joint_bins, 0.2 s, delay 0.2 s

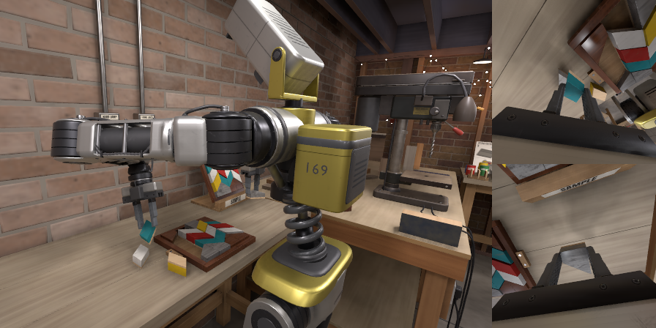R joints 98 70 -114 119 -95 75 49, 365 -297 111, 0 0 -100, 1 -100 0, 49. L joints 86 32 -104 86 -78 90 -5, 417 162 92, -34 7 -94, -80 -54 25, 33. Torso joints 475. Base. Camera -254 552 439, 60 -77 -20, -78 -62 4

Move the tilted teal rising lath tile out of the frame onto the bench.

128 128 129 128 129 129 128 101 129 125 115 114 111 137 118 56 126 128 128 128
